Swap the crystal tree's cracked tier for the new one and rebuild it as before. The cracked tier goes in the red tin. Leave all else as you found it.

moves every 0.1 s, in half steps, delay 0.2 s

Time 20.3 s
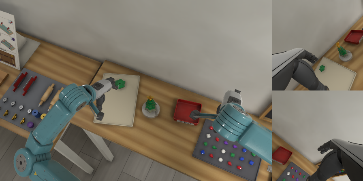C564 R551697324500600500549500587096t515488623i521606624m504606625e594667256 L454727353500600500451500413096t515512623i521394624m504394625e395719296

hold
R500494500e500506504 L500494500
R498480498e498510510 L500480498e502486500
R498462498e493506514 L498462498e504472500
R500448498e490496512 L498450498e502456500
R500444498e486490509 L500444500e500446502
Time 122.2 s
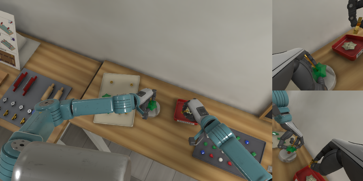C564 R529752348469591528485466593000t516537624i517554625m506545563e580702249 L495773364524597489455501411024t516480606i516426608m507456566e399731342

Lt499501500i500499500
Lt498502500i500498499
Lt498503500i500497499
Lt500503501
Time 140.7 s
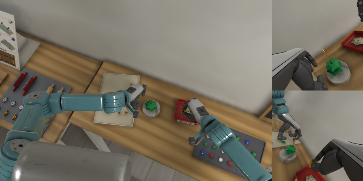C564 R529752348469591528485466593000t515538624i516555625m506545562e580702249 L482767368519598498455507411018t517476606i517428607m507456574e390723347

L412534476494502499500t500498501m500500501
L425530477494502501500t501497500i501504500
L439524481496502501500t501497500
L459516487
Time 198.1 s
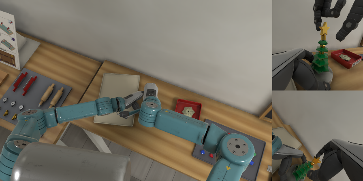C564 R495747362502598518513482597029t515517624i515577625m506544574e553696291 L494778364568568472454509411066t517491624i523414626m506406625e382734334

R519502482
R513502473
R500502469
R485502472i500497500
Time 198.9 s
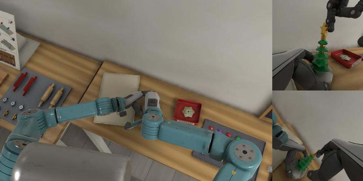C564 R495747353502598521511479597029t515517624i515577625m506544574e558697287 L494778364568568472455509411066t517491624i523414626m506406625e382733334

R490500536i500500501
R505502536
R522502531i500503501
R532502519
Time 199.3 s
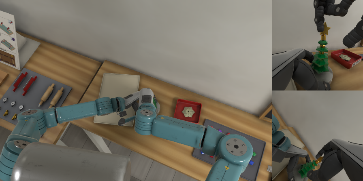C564 R491747358502598520511479597027t515516624i515574625m506544574e553697291 L494778364568568472454509411066t517491624i524414626m506406625e382734334

R535502504i500504500
R532502488i499503500
R522502474e523494482
R508502468
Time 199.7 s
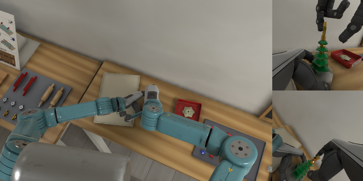C564 R496747360502598521511479597029t515517624i516577626m506544574e555697290 L494778364568568472454509411066t517491624i523414626m506406625e382734334

R491500471
R475502476i500498499
R466502490i500497499
R465502507i500497499
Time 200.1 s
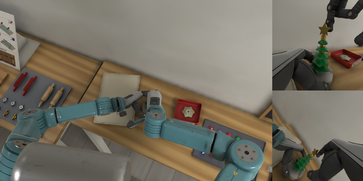C564 R497747354502598521511479597030t515517624i515580626m506544574e559696287 L494778364568568472454509411066t517491624i523414626m506406625e382733334

R471500522i501498500
R482500534
R499502537
R516502534e501490504
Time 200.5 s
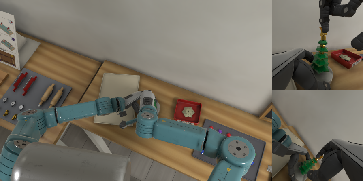C564 R491747356502598521511479597028t515517624i515575625m506544574e554698290 L494778364568568472454509411066t517491624i523414626m506406625e382733334

R529502523i500502500
R536502510i500503500
R535500491i499503500 Li496520498m501517499
R527500479i499503500
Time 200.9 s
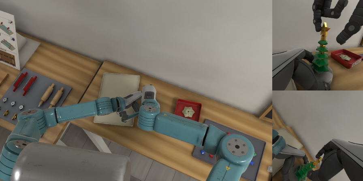C564 R494747361502598520511479597028t515517624i516575625m506544574e553696291 L494778364568568472454509411066t517491624i524414626m506405625e382734335

R511502472
R496502468i499499500
R481502473
R470502483i500496500
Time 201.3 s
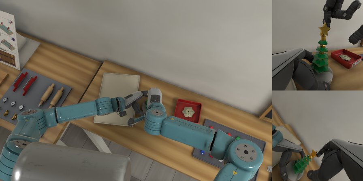C564 R498747356502598521511479597030t515517624i515580625m506544574e558696287 L494778364568568472454509411066t517491624i523414626m506405625e382734335

R465502500e473500521
R466502516i502495500e472496524
R479500530
R492502536i501499501
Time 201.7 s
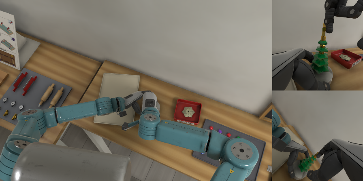C564 R493747354502598521511479597028t515517624i514576625m506543574e556698289 L494778364568568472454509411066t517491624i523414626m506405625e382734335

R510502535i500501501
R524502528i500503501
R535500514
R536500499i500504500
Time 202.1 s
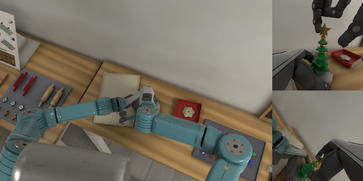C564 R492748360502598520511479597027t515517624i516573626m506544574e553697292 L494778364568568472454509411066t517491624i523414626m506405625e382734335

R532502484i499504500
R519502472
R502502469e512498490
R486502470i499498499e500498500
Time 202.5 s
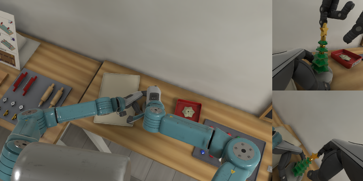C564 R498748358502598521511479597030t515517624i516579626m506544574e557697288 L494778364568568472454509411066t517491624i523414626m506405625e382734335

R474502480i500497499
R464502494i500496499
R466502512
R472502525i501498500
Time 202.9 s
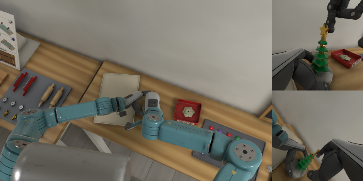C564 R495748353502598521511479597030t515517624i514579625m506544574e558697287 L494778364568568472454509411066t517491624i523414626m506405625e382734335

R488500535
R503500536
R513500528
R515502517
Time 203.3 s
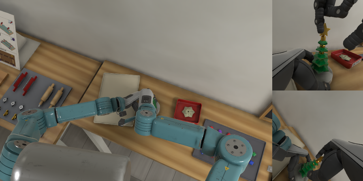C564 R491748358502598520511479597027t515517624i515574625m506544574e553698291 L494778364568568472454509411066t517491624i523414626m506405625e382734335

Ri500503501
hold
Ri499504500
Ri499503500
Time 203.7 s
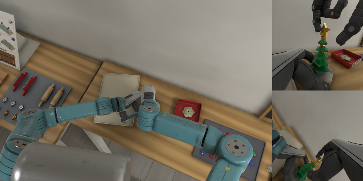C564 R492748361502598521511479597028t515517624i516575625m506544574e553697291 L494778364568568472454509411066t517491624i523414626m506405625e382734335

hold
R505500505
R511500506
R519502505
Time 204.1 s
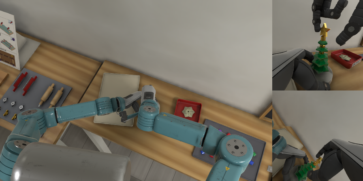C564 R493748361502598521511479597029t515517624i515577625m506544574e553698291 L494778364568568472454509411066t517491624i523414626m506405625e382734335

R524502498e515492491
R523502490
R519502484
R511500482
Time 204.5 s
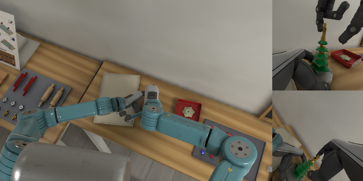C564 R496748360502598521511479597030t515517624i515579626m506544574e555697290 L494778364568568472454509411066t517491624i523414626m506405625e382734335

R505500485i500497500
R501502492
R499502496i500495499
Ri500494499 Lt497466494m501517498
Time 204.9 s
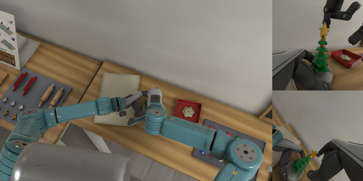C564 R498748357502598521511479597031t515517624i515581626m506544574e558697287 L494778364568568472454509411066t517491624i523414626m506405625e382734335

hold
Ri500494500
R500500502
R500500510i501494500
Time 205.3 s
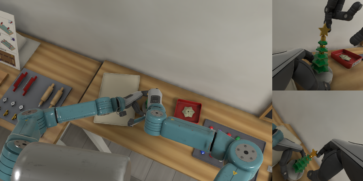C564 R498748357502598521511479597030t515517624i514579625m506544574e559697287 L494778364568568472454509411066t517491624i523414626m506405625e382734335

R500500520
R499492518 L498514500
R500480512i500499500 L502506498t497474496i497515499m501513499
R503464506i500503500 L502502498t499491500i499505500m500504500
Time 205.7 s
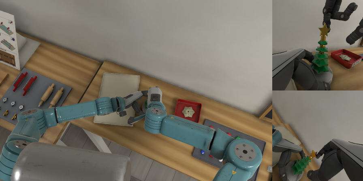C564 R498748359502598520511480597027t515517624i515574625m506544574e558697288 L494778364568568472454509411066t517491624i523414626m506405625e382733335

R505452503t500498500i500505500e507466503 L504500497t501500500i500499500m500499500
R509454496498502500500t500493500i500511500 Lt501501500i500498500
R518464487496502501500t500487500i500514500 L502500498t501502500i500497500m501499500
R529478472492504501500t500485500i500516500 Lt501502500i500497500m501498500
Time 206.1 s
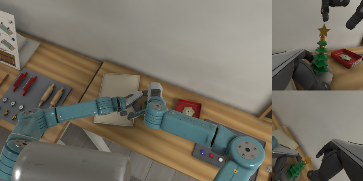C564 R499740360502598521511479597029t515516624i515577625m506544574e558693288 L494778364567569472455508411069t516493624i523413626m506404625e383734335

R541484460486506503500 Lt500506500i500494500m500495500
R553484445482508503500 Lt499513500i499488500m499489500
R560484438482510501500e548474452 L500500500t499514500i498486499m498491500
R558486440482508501500t500499500 L494494503t499509500i497489499m498496500
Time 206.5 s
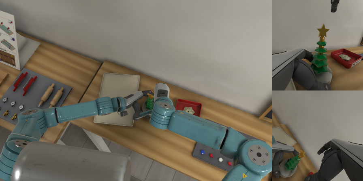C564 R506735353501599513515487598053t515501624i515594625m506544574e563688285 L494778363567569472455508411077t517497624i524409626m506400625e383734335

R547490449484506503500 L487484506i498497500
R532494466488506502500 L472470513i499502500
R519496480 L459460518i500503501m500502500
R508498490 L451456519m500503500e453452521
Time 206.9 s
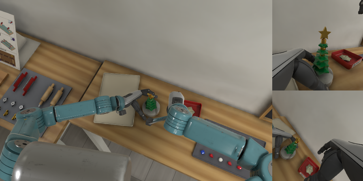C564 R517732341500600502520498598054t515499624i515594625m506544574e572684275 L492776364566569472455508411096t515508624i521396625m504393625e381733335

L452456517500502502500m500504500
R502500500498500500500 L458462514504502509500m500504500
L461466511507502517500
L449458511509504525500
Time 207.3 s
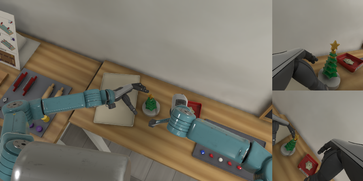C564 R518732339500600501521500598054t515499624i515594625m506544574e574683272 L483767368565570472454508411095t515508624i521398626m504397625e372724339

L433448514510506531500
L426440518512506534500
L426442518512506534500
L435450514510506531500
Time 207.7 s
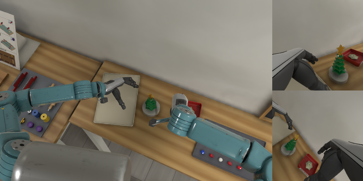C564 R518732339500600500521500598054t515499624i515594625m506544574e574683272 L470758371550583476451505413094t515508624i521398626m504399625e365712342

L447460512506504523500
L463472509505504515500
L479482506504502509500
L490492502
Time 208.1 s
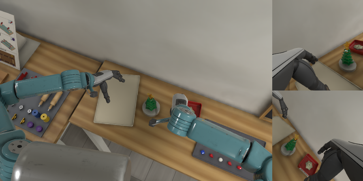C564 R518732339500600500521500598054t515499624i515594625m506544574e574683272 L457748374532593481447501415094t515508624i521398626m504399625e358700343

L496498501500500502500
L500500500
hold
hold
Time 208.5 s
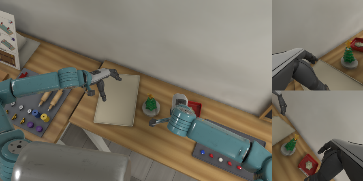C564 R518732339500600500521500598054t515499624i515594625m506544574e574683272 L455747374529594482447500415094t515508624i521398626m504399625e357698343

hold
hold
hold
hold
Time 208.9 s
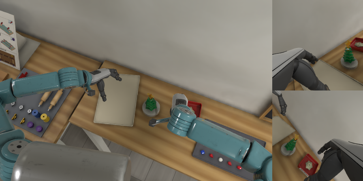C564 R518732339500600500521500598054t515499624i515594625m506544574e574683272 L455747374529594481447500415094t515508624i521398626m504399625e357698343

hold
hold
hold
hold
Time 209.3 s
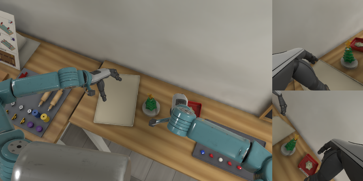C564 R518732339500600500521500598054t515499624i515594625m506544574e574683272 L455747374529594481447500415094t515508624i521398626m504399625e357698343

done
